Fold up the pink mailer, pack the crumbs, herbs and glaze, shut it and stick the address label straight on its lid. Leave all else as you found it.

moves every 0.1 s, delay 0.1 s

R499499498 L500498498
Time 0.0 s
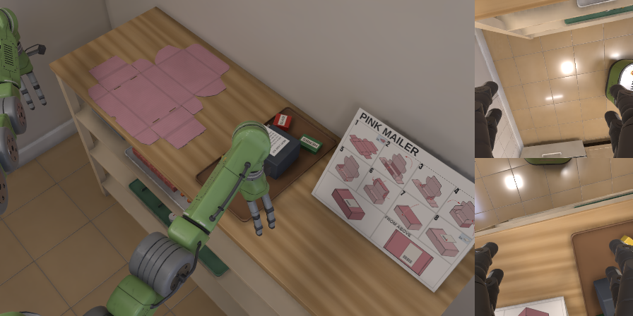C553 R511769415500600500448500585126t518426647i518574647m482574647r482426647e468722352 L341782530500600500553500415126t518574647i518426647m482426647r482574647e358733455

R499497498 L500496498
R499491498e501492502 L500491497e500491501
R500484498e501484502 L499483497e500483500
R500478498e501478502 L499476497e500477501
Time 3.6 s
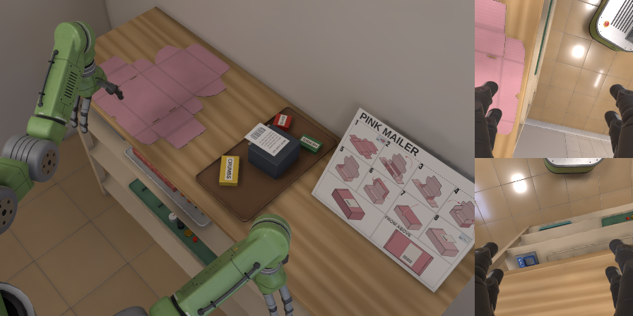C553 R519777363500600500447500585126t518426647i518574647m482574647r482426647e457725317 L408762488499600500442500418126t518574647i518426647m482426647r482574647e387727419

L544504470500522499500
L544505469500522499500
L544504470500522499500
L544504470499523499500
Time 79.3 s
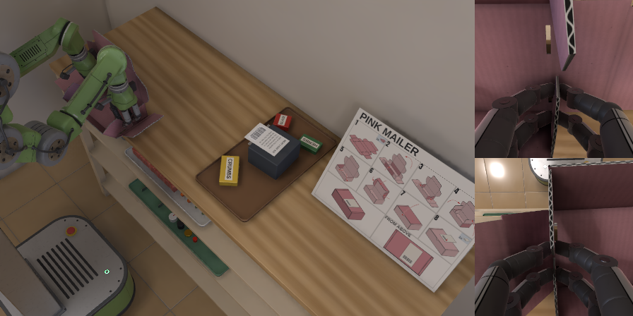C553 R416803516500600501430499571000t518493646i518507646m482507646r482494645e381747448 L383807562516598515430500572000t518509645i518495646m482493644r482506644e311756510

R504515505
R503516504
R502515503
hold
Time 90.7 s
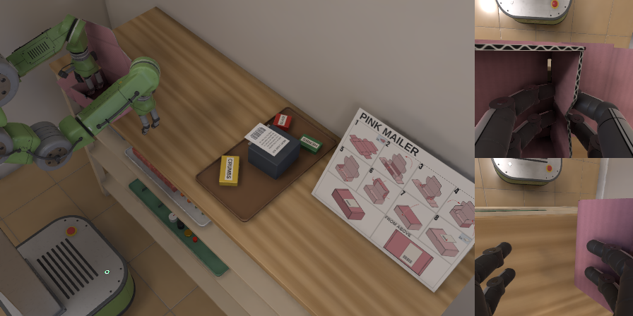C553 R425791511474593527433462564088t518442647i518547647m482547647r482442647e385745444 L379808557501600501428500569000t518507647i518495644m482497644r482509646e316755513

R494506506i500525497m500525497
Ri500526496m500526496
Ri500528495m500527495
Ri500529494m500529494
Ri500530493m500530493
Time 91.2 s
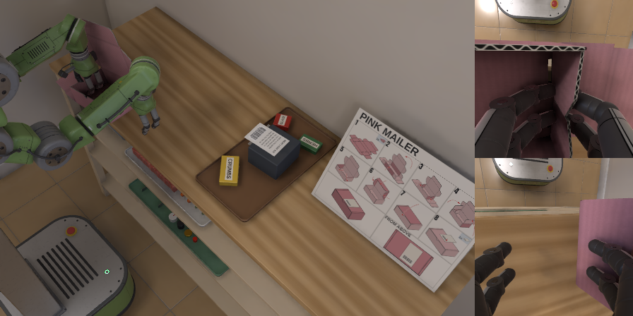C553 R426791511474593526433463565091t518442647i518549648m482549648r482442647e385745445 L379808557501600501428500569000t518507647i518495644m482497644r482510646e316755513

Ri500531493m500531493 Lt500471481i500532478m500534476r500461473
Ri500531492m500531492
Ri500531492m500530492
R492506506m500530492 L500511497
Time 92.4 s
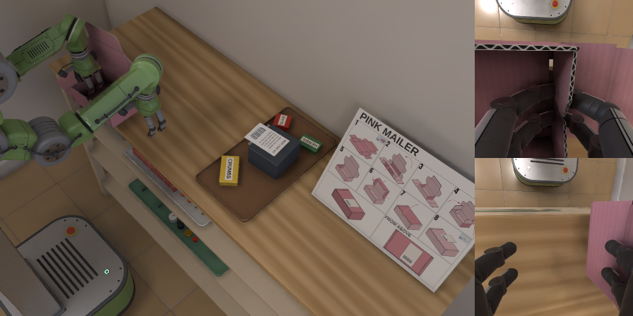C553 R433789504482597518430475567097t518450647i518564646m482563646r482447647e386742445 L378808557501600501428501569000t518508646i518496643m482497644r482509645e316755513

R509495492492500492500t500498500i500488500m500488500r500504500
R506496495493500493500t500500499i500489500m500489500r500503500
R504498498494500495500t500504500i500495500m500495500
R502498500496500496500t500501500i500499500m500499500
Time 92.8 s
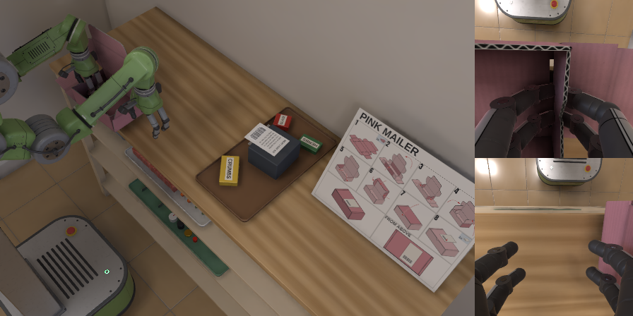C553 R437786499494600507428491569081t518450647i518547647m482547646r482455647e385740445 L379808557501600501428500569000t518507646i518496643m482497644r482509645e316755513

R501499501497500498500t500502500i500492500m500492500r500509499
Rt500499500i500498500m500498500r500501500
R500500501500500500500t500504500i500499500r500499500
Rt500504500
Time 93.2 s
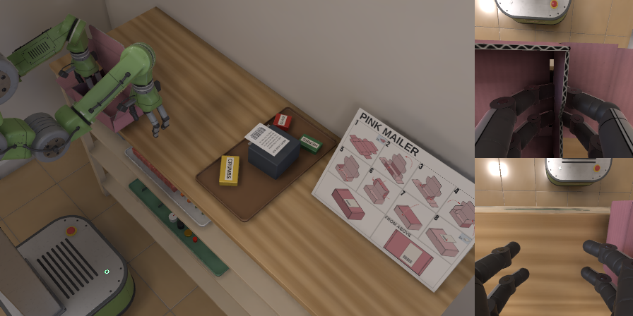C553 R438785499498600502428497570073t518453647i518541647m482541647r482461647e385739446 L379808557501600501428500569000t518507646i518496643m482497644r482509645e316755513

hold
R501500501 Lt500473484i500529481m500532479r500464477
R503497500497500498500 L499510498503500499500t500476487i500525485m500527483r500468482
R506493498495500495500 L499510498508500498500t500478489i500522487m500524486r500471484
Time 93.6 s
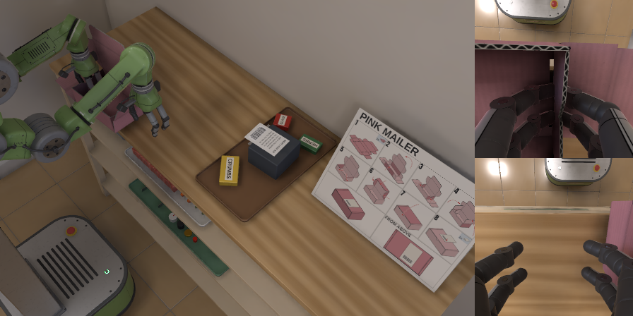C553 R438785499498600503428497570070t518457647i518543647m482542647r482458647e385739445 L379808557501600501428500570000t518507646i518496643m482497644r482509645e316755513

R505491498494500493500 L499510498510500497500t500480490i500520489m500522487r500474486
R503492499494500493500 L499510498510500497500t500482492i500518491m500521489r500475488
R501495501496500496500 L499510499506500498500t500483492i500518492m500520489r500476488
R500499501498500499500 L498510499502500499500t500484493i500517493m500519490r500477489
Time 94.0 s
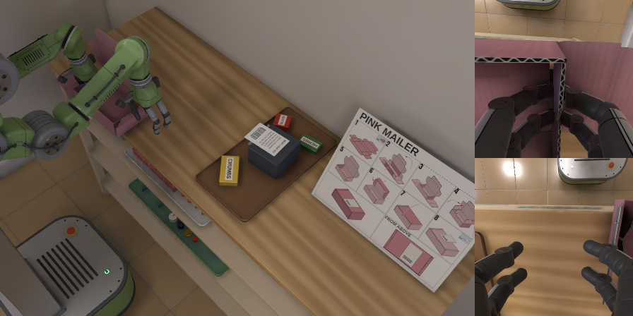C553 R440782498507600495428509569070t518457647i518543647m482542647r482457647e385737446 L379808557504599515428492569000t519507646i518495643m482496645r482509646e311756509

Li500516493r500478489
Li500515493m500519490r500479489
Lt500485493m500518490
Rm500501500
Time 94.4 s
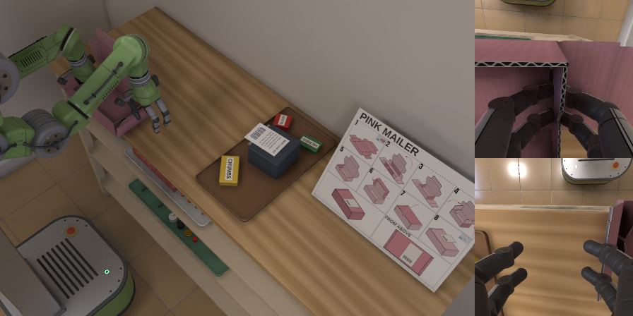C553 R440781498508599493429510569070t518457647i518543647m482542647r482457647e385737447 L379808557504598517428492569000t519507646i518494643m482496645r482509646e310756508

R500503501 L498510499503500497500t500483492i500517492m500520489r500477488
R500505502 L498510499505500495500
R499505502 L497510499506500494500
R499505503m500502500 L497510498505500494500
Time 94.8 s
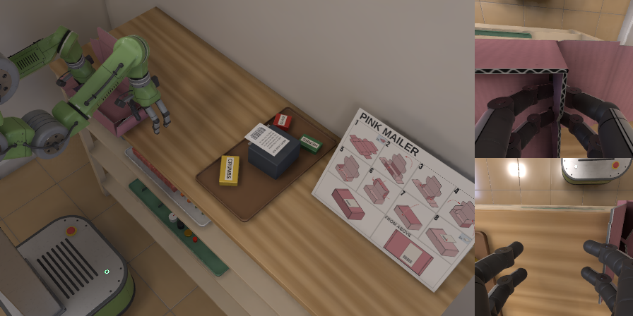C553 R439782498508599493429510569070t518457647i518543647m482542646r482457647e385737447 L379808557508597521428491568000t519507645i518494643m482495645r482509646e308756507

L498510498503500496500
hold
L498510499501500498500
Rm500503500
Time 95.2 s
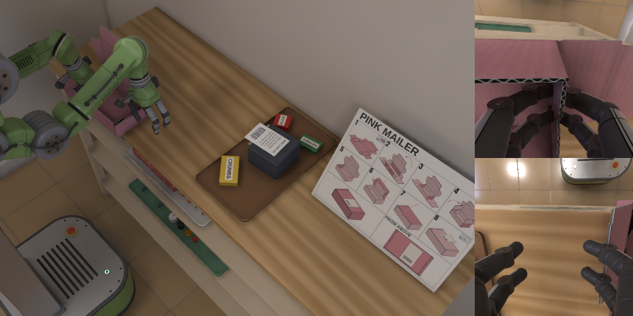C553 R439783498507599493428510569070t518457647i518543647m482542646r482457647e385738447 L379808557512596525427491568000t519506645i518494643m482495646r482509646e304757505

hold
R500501501
R498500503
R496499505
R494496507
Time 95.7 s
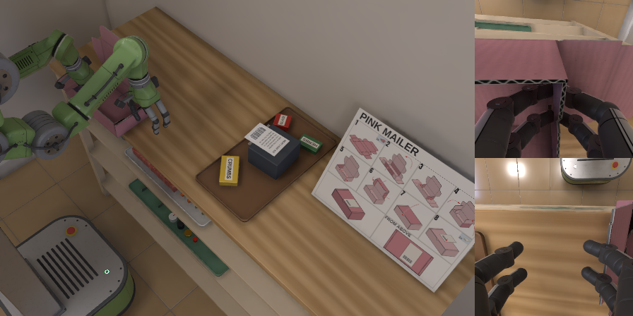C553 R439783498508599493429510569070t518457647i518543647m482542646r482457647e385738447 L379808557512596525427491568000t519506645i518494643m482495646r482508646e304757505

R492494509i500501500
R490492511
R489492512
R488494513m500502501
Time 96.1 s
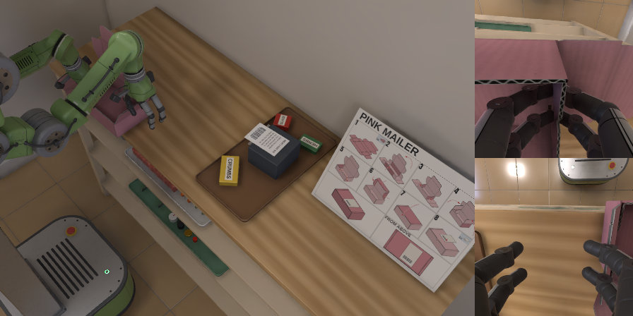C553 R436781501508599493429510569070t518457647i518543647m482543646r482457647e385736448 L379808557512596525427491568000t519506645i518494643m482495646r482508646e304757505

R488496514
R488499514
R488503513
R489509511m500500499
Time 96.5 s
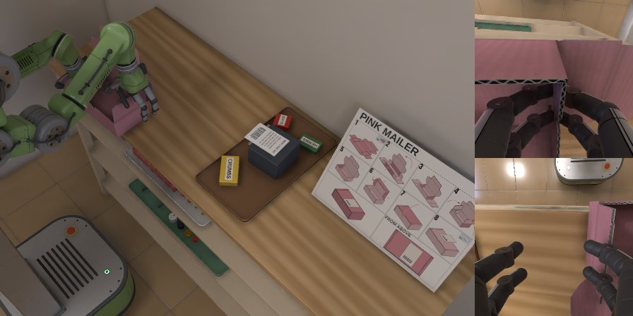C553 R430778507508599493429511569071t518457647i518543647m482545647r482457647e384736450 L379808557512596525427492568000t519506645i518494643m482495646r482508646e304757505

R491514510
R491513511502500503500m500499500
R490511511505500506500
R492511509508500508500i500499500
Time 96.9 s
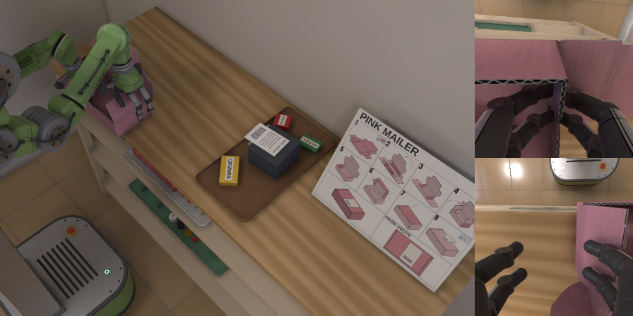C553 R425783512506600494428509569071t518457647i518543647m482544647r482457647e384738451 L379808557512596525427492568000t519506645i518494643m482495646r482508646e304757505

R494511507510500509500
R496507504507500507500i500501500m500501499
R498503502503500503500m500503499
Ri500503500
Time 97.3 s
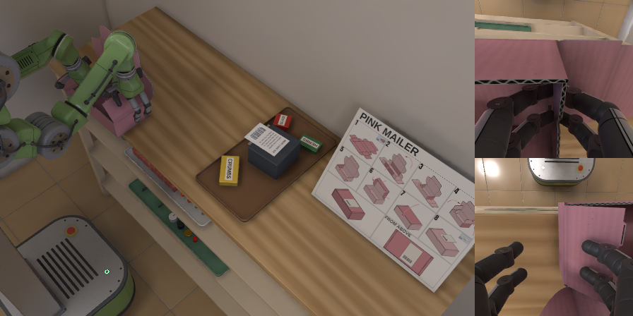C553 R422787515494600505428492569068t518457647i518541646m482540647r482457647e384742449 L379808557512596525427491568000t519506645i518494643m482495646r482508646e304757505

Rm500504500
Ri500504500m500504500
R498506503504500504500i500505501m500505501
R496511505509500509500
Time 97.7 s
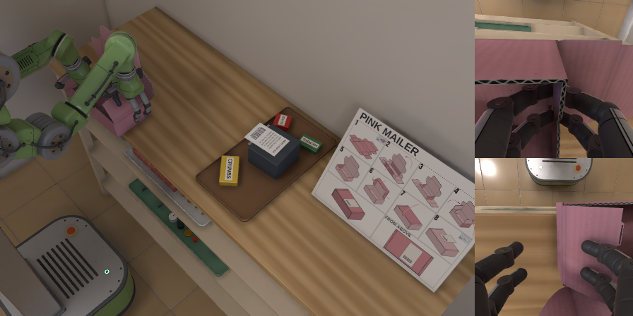C553 R422787515494600506428491569068t518457647i518540646m482541646r482457647e384742449 L379808557512596525427491568000t519506645i518494643m482495646r482508646e304757505

R495513506510500510500i500505501
R495513505509500510500i500505500
R496512505507500507500
R496512505505500504500
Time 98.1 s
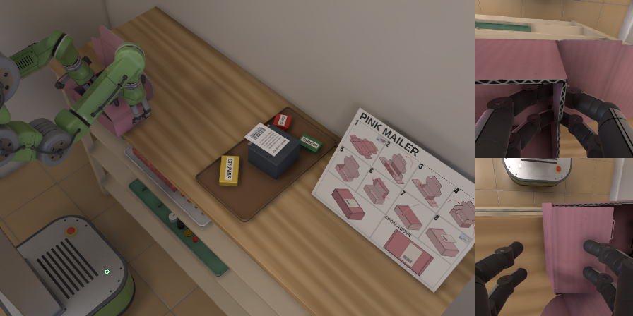C553 R419792517480596519431472567071t518457647i518543647m482545647r482457647e384746447 L379808557512596525427491568000t519506645i518494643m482495646r482508646e304757505

R496511504i500501500
R497511504i500498500
R498510503i500497500m500500499
R498508502498500499500t500502500i500499500m500499500r500502500
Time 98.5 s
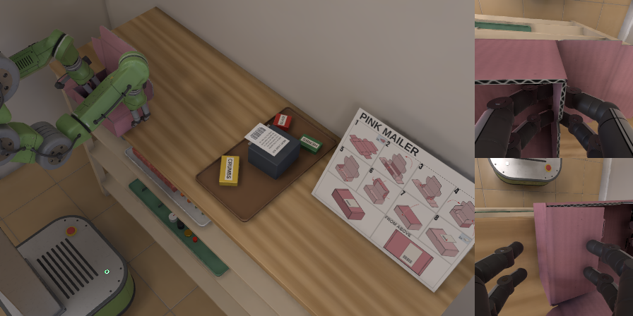C553 R418796519476594524432466565073t518457647i518546647m482545647r482457647e384748446 L379808557512596525427491568000t519506645i518494643m482495646r482508646e304757505

R498505503496500496500t500504500i500495500m500495500r500503500
R497503504494500494500t500505500i500495500m500495500r500505500
R496500504493500493500t500505500i500495500m500495500r500505500
R497498504493500493500t500505500i500494500m500493500r500505500
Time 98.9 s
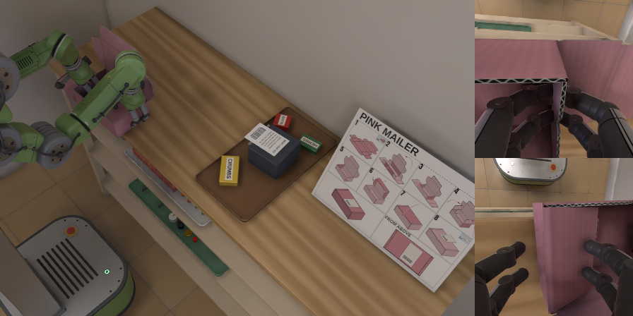C553 R417798520480596520431472567066t518460647i518542647m482542646r482460647e384748447 L379808557512596525427491568000t519506645i518494643m482495646r482508646e304757505

R497498504493500493500t500505500i500495500m500495500r500505500
R497499504493500493500t500505500i500493500m500493500r500505500
R498504503492500493500t500505500i500490500r500505500
R500512501491500492500t500505500i500494500m500494500r500505500
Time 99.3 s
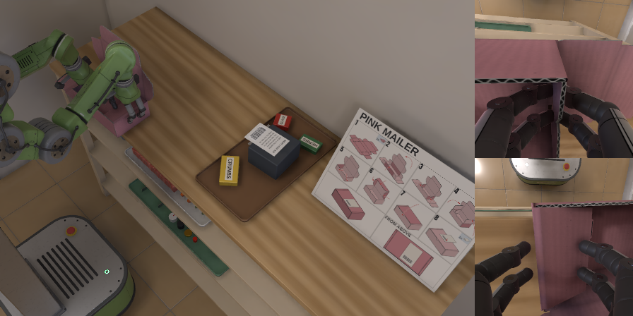C553 R415797521490599510429485569054t518466647i518537646m482536646r482466647e383747450 L379808557513596525427492568000t519506645i518494643m482495646r482508646e304757505

R502516499493500493500t500505500i500490500m500490500r500505500
R502516498496500495500t500505500i500501500m500495500r500506500
R502510498498500497500t500505500m500502500r500506500
Rt500503499i500496499m500497499r500505498
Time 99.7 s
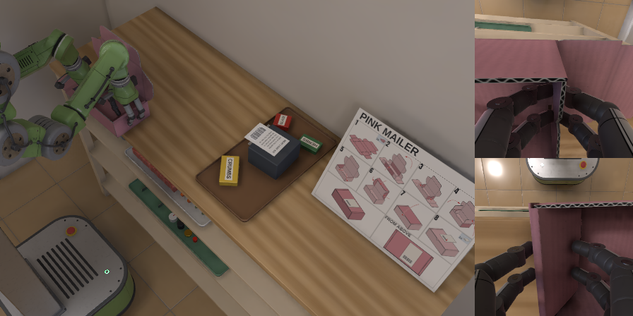C553 R416803521499600501428499569040t518473647i518529646m482528646r482472647e383747452 L379808557513596525427492568000t519506645i518494643m482495646r482508646e304757505

Rt500504498i500489498m500492498r500507497
R500501501r500505498
Rt500504499i500491499m500491499r500506499
Rt500505499i500493499r500507499
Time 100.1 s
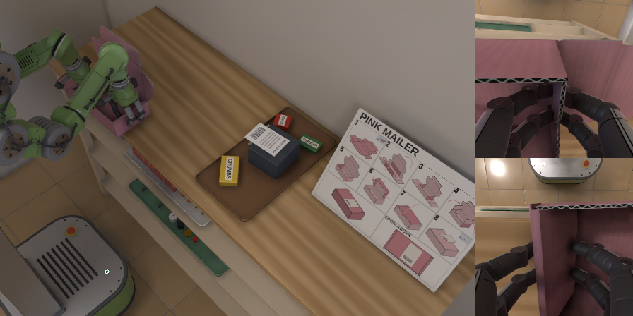C553 R416804520500600500428500569033t518476645i518526646m482526645r482477645e383747451 L379808557513596525427492568000t519506645i518494643m482495646r482508646e304757505

Rt500506499i500493499m500494499r500509498
Rt500506498i500493498m500493498r500510497
Rt500507498i500493498m500493498r500511497
Rt500507498i500493498m500493498
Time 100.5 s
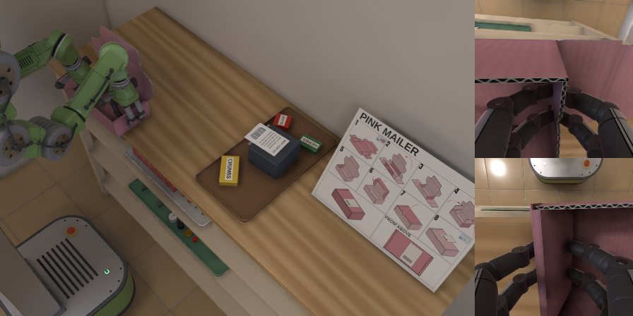C553 R416804520500600500428500569028t518478645i518522645m482522645r482479645e383747451 L379808557513596525427492568000t519506645i518494643m482495646r482509646e304757505

Rt500505499i500495499m500495499r500509498
Rt500502500i500499500m500499500r500505499
R499500502t500501500i500503501m500503501r500502500
Rt500499500i500504501m500504501r500500499
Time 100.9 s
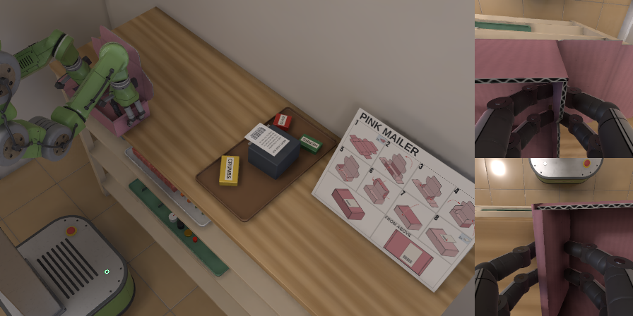C553 R416804520501600500428500569024t518479645i518519645m482519645r482480645e383747451 L379808557512596525427491568000t519506645i518494643m482495646r482508646e304757505

Rt500499500i500505501m500505501r500499500
Rt500498500m500504501r500499500
Rt500501500i500501500m500501500r500502500
Rt500505499i500495499m500495499r500508498
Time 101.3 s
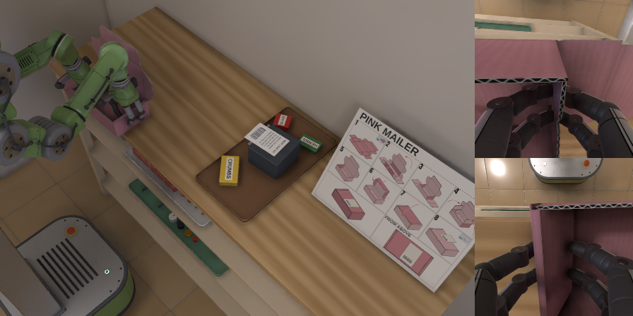C553 R416803521500600500428500569031t518477646i518524646m482524646r482477646e383747452 L379808557513596525427492568000t519506645i518494643m482495646r482508646e304757505

Rt500510497i500489497m500489497r500514495
R500502500t500518493i500477491m500477491r500525489
R500503501501500501500t500518493i500479492m500479492r500526489
R500502501503500503500t500519492i500481493m500481493r500527488
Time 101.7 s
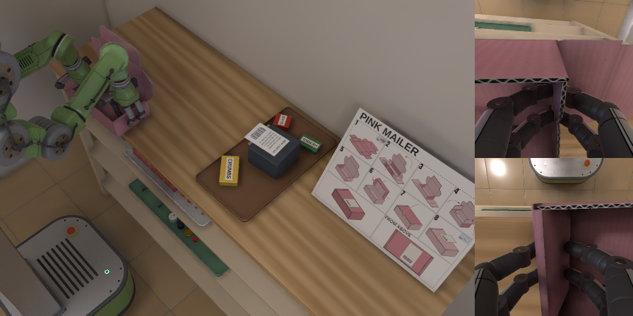C553 R417804520501600500428500569019t518481645i518516644m482516643r482481644e383747451 L379808557512596525427491568000t519506645i518494643m482495646r482509646e304757505

R499501500504500506500t500518493i500488496r500526489
R499500499505500507500t500517493i500489496m500488496r500525489
R500500499506500507500t500517493i500487494m500486494r500525488
R501500498507500506500t500517492i500484492m500484492r500525486
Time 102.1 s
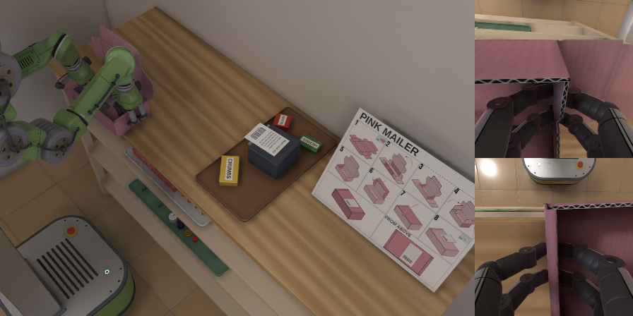C553 R418804519494600506428492569004t518488643i518508642m482508642r482489643e383748450 L379808557512596525427491568000t519506645i518494643m482495646r482509646e304757505

R502500497506500506500i500482491m500482491r500526486
R502500498504500505500t500517491i500480490m500480490r500526485
Rt500517491i500478488m500478488r500526484
R501499500501500500500i500476487m500476487r500527484
